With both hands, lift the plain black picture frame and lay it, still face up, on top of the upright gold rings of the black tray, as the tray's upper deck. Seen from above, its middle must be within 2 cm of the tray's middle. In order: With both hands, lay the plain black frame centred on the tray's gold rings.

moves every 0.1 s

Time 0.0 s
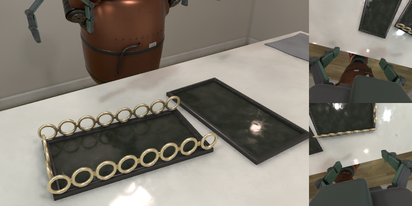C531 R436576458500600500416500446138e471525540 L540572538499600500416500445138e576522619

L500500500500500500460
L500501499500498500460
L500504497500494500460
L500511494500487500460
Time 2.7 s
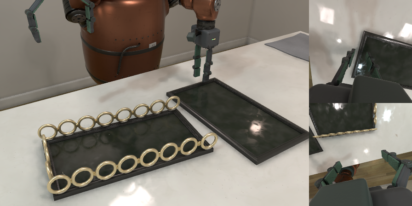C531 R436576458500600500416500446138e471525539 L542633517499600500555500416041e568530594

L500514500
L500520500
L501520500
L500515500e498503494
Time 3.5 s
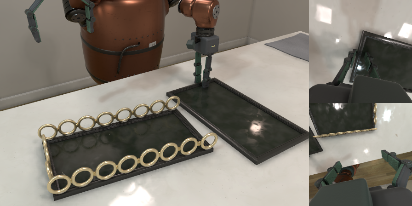C531 R436576458500600500416500446138e471525540 L543639516501600498555498416030e567531592

hold
hold
L500508502
hold
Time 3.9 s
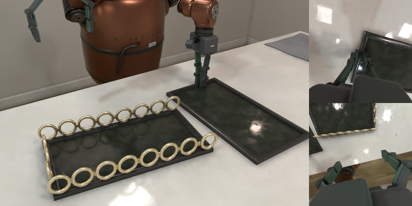C531 R436576459500600500416500446138e471525540 L542640517500600499555499416015e567531592

R501500499500500500460
R505501499500499500460 L503508502501501501500
R511502499499498499460 L506508504501502501500
R523506498499496498460 L512508510501505501500
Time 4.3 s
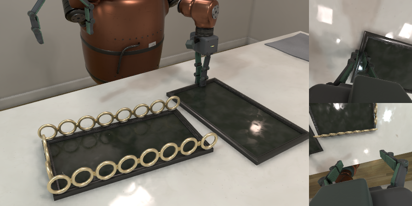C531 R438576458500600500417500445126e471525540 L542640517500600499555499416015e567531592

R537509498498494497460 L520508516501508501500
R548512498498493497460 L523508520501510501500
R551514497497492497460e517509513 L524508521501510501500
R551515496497492497460e515509512 L524508521501510501500
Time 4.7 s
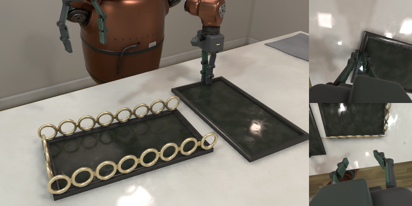C531 R453581458504600497422502438090e477529544 L550640522500600499545499411015e573532598

R550515497497492496460e514509511 L524508520501510501500
R550516497498492496460e514511509 L523508519502509500500
R550517497498493496500e514512508 L524508518502509500500
R549518497497493496500e514513508 L524508518502510500500
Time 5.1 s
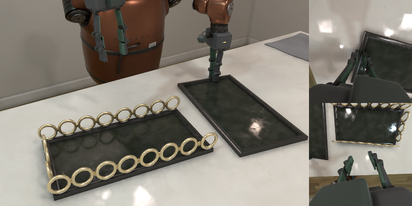C531 R472587457509599495428503430054e483533547 L557640528500600499534499406015e579533606

R549519497497493496500e514514507 L524508518502510500500
R549519497497493496500e512512506 L523508517502509500500
R549520497497493497500 L523508516502509500500
R548520497497492497500 L522508515502509500500
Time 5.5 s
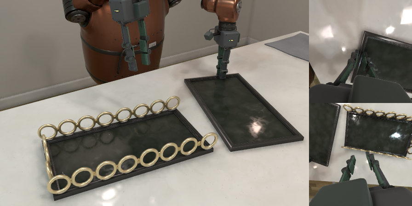C531 R490594456514599493435503424041e487538550 L566640533500600499523499403015e584534613

R548521497497492496500 L523508515502510500500
R548521497498492496500 L523508515502509500500e510506513
R547522496498493496500 L523508514502509500500e509506513
R547524496497493496500e513526498 L523508514502509500500e510507513
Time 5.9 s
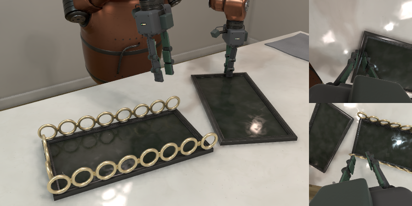C531 R508602455518598492444504418041e491544550 L573640538499600499511499401015e588536619

R547525497497492496500e514528499 L524509514502509500500e510508513
R547525497497492496500 L525509514502509500500e509508512
R546525497497492496500 L525509513502509500500
R544527496497492496500 L525509513502510500500
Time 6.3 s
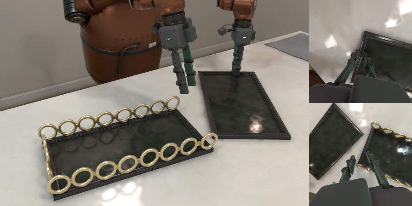C531 R525611454524597491452503412041e496554548 L582640542499600499499499400015e591539624

R545528496497491495500 L527509513501510500500
R544529497497491495500 L528509513501511500500
R543530496496491495500 L537509513502511498500
R542531497496491496500 L532509511502510500500
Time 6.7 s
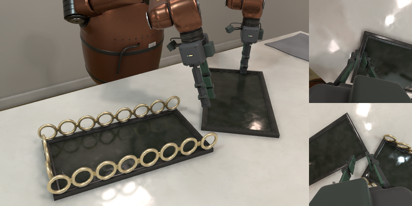C531 R542622453530595490463502407041e497561545 L591640545499600498484498401015e595542630

R534529496497491496500e505527493 L527509510502510500500e505506506
R524523496497493496500 L520509509502508500500
R517518498498495497500 L516509507502506500500
R510510499498497498500 L511509505
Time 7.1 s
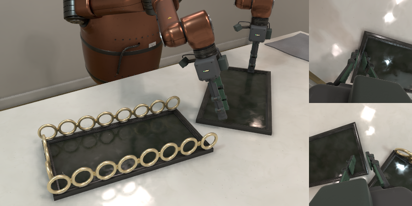C531 R552631452535593490472500404041e499569543 L599640548499600499473498404015e596543633

R504504499
hold
hold
hold
hold
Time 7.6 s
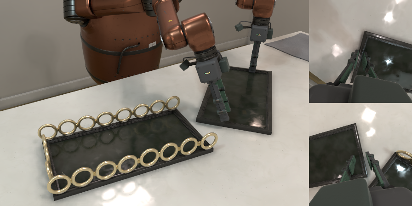C531 R553632452536593490474500404041e499570543 L600640548499600499472498404015e596544633

hold
R502501500
hold
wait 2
L503509504501501499517
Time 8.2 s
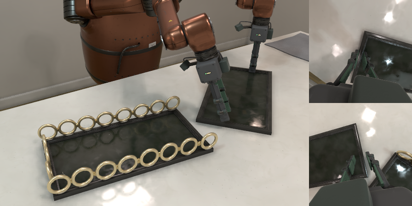C531 R553632452536593490474500404041e499570543 L600640548499600499472498404015e596544633

hold
hold
L502509502502500500500
hold
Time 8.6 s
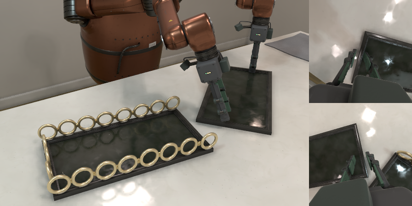C531 R553632452536593490474500404041e499570543 L600640548499600498471498404031e596544634

hold
R501500500
L503507503501499496500
L504506502500499491500
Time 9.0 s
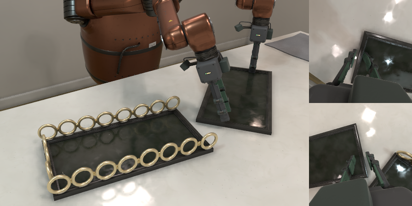C531 R553632452536593490474500404041e499570543 L600640548500600498471498404031e596544633

L505505502498499486500
L502504502496500483500e499498505
L500502502495500481500e502502506
R499500500 L499503501495500480500
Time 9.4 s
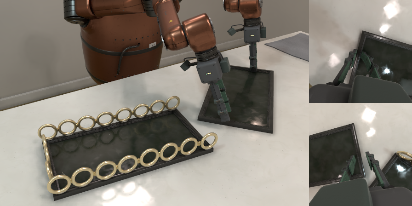C531 R553633452536593490474500404041e499570543 L601640548521598493472499404030e596543635

R497501499 L499503501495500481500e503506497
R494504499500501500500 L498504501495500481500e505510495
R494509499 L497505501495500482500
R495513499500502500500 L497506501495500482500
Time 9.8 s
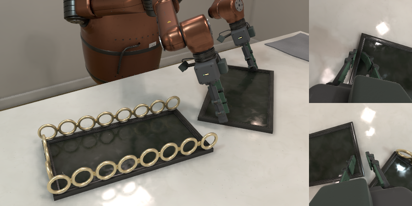C531 R552634452536593490473500404041e499570543 L600640548546588486472500404030e597545634

R497516499 L497508501495500482500
R498517499 L497509500495500484500e502513478
R500514500 L497509500497500488500e504515482
R501510500 L498509500499500493500e505514488
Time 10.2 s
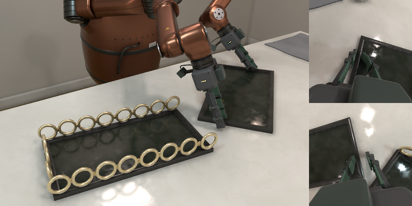C531 R551639452536593489472500404041e500573544 L599640549565574481473499404030e597548627

hold
R501507499500500500460 L499509500501501501490
L499509500501501502490
L499509499501501502490
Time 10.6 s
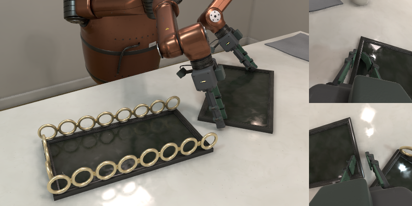C531 R551639452536593490472500404037e500573544 L599640549568571480473499404029e598550626

hold
hold
L502510503503499501490
L502510503503499501490
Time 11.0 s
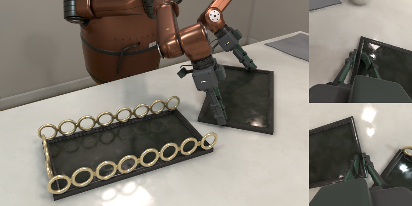C531 R552639453537593490472501404016e500573544 L598640548567571479472498404027e598550626

L502510502503499501490
hold
hold
hold
hold
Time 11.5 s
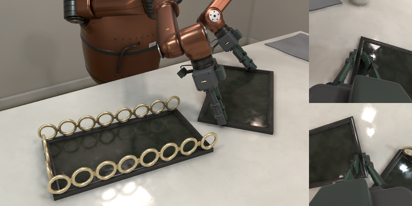C531 R552639453537593490472501404015e500573544 L598640548567571479472499404026e598550626

R499504496 L503508502502500501511
R500503497 L503506502
R500502498 L505504503
R501502499 L507503504
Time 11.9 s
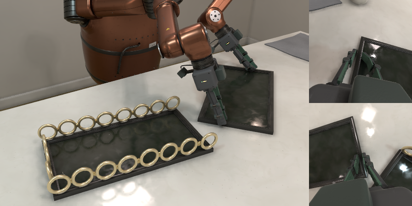C531 R552639453536593490472501404015e500573544 L599640548567572479472499404037e598550626

hold
R500501499 L506504503
R500501499
L503505501501499500460
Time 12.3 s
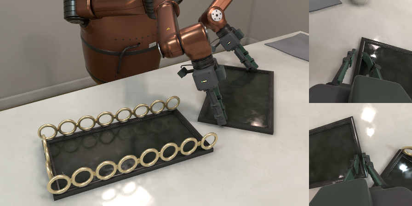C531 R552639453536593490472501404015e500573545 L600640549566572479471499404038e599550628

L503505502501499500460
L503505502501499500460
L504505504502499500462
L504505505502499500500
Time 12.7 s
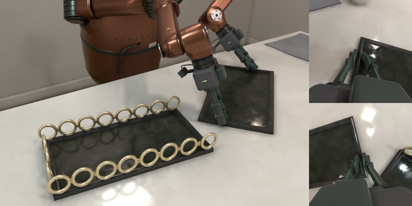C531 R552639453536593490472501404015e500573545 L599640548566572479471498404026e599550628

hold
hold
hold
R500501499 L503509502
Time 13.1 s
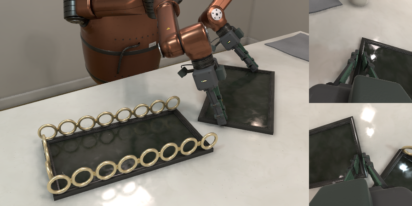C531 R552639453536593489471500404015e500573545 L600639549567571479471499404015e599550629

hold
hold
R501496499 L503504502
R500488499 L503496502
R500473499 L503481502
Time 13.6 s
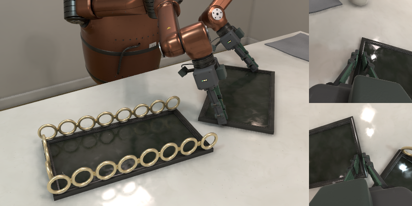C531 R552638453536593489471500404015e500573545 L600639549566572479471499404015e599550629

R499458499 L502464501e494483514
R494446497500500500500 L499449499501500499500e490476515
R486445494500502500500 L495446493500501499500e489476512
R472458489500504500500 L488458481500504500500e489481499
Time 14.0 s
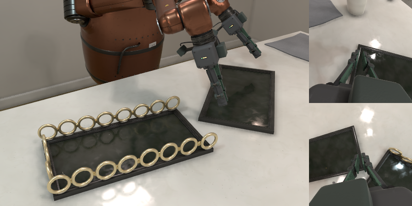C531 R549619451535593488470500405007e498565544 L600621547566572479470499405011e596542635

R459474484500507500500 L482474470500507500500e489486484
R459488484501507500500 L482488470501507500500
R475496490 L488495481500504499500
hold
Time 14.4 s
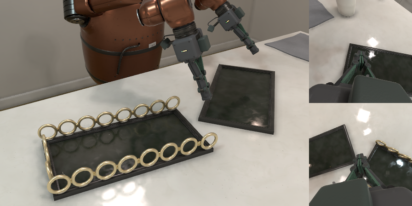C531 R537614446535593487463501407000e496560543 L594616538564572475464500407000e592538629

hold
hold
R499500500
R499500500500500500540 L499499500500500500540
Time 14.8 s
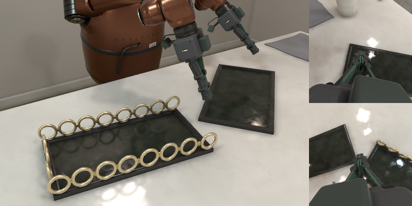C531 R537614447534593487463500407000e496560543 L594616538564572474463500407000e593539629

R505500502500500500540 L502500504500500500540
R511500505500500500540 L506500509500499500540
R522504510500498500539 L511506517500498500539
R532510514500496500500 L515512523500496500500
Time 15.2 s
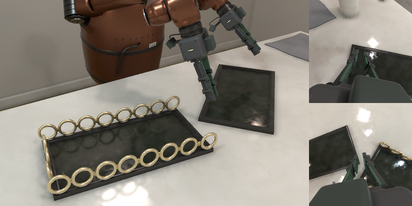C531 R542615449535593487465500406023e496561544 L597618542565572476465500406023e594540632

R534522515500495499500 L515523523500495499500
R528533511499495499500 L511532517500495499500e508513500
R516541506 L506537510e506514491
R508541503500498500500 L502536504e505513488
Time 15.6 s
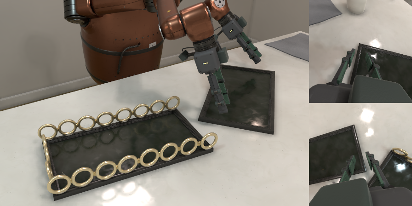C531 R552627453536593488470500405041e499567545 L601629548567572479470500405042e597545634

R502536502 L500531502
R501529501 L499525501
R499521500 L499517500
R499513500 L499511500
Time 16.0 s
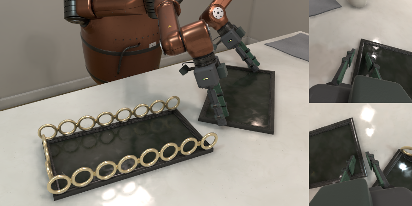C531 R552638453535593489470500405041e500573545 L601638548567571479470500405042e598549630

R499506500 L500505500
hold
hold
R500501500500500500460 L500501500500500501460
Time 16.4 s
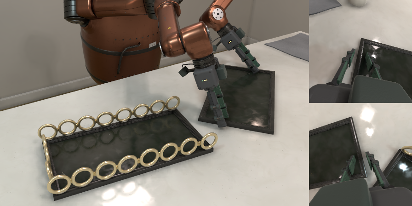C531 R552639453536593489470500405041e501573546 L601639548567571479470500405042e599550629

L500501500500500500460
L500500500500500500460
L500500501501500500461
hold
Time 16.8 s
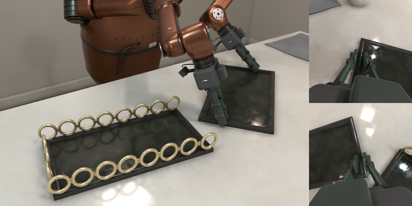C531 R552639453536593489470500405016e501574546 L601639549566572479470500405018e599550630

L500500500
hold
hold
hold
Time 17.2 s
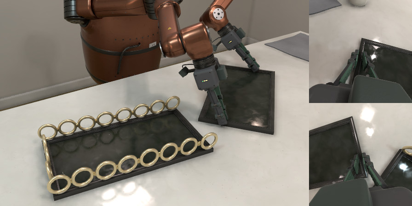C531 R552639453536593489470500405015e501574545 L601639549566572479470500405015e599550630

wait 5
R498500500
hold
hold
hold
R499494501 L499494500
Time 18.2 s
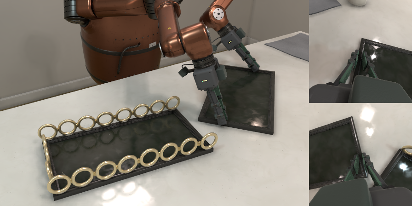C531 R552639453536593489470500405015e501574546 L601639549566572479470500405015e599550630

R499487501 L499487500
R499473500 L499473500e495487509
R497460499 L498461499e492481512
R487451496499501500500 L494453492499501499500e490479509
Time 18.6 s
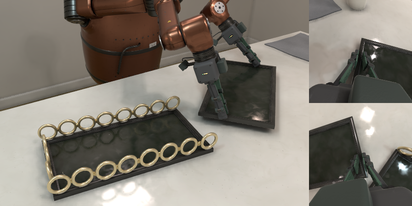C531 R552631453535593489470500405015e500570546 L601631548566572479470500405015e597546633

R476452492499503500500 L489453484500503499500e489480502
R463460486500506499500 L483460474500506499500e488482491
R453471483500507500500 L478470467500508500500e487484482
R447482480500509500500 L475482462499509500500e488489475
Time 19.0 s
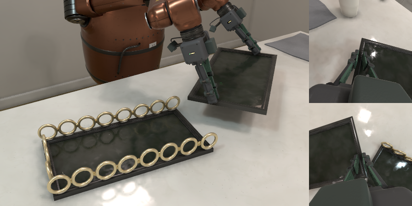C531 R540616448535593486463500407015e497562545 L596616540564572475463501407015e593539631

R445490480500509500500 L474490459499510500500e488493471
R444495480500510500500 L474495458499510500500e488496468
R444498481500510501500 L473498457499510500500e488498467
R443499481500510501500 L472498456499510500500e487500466
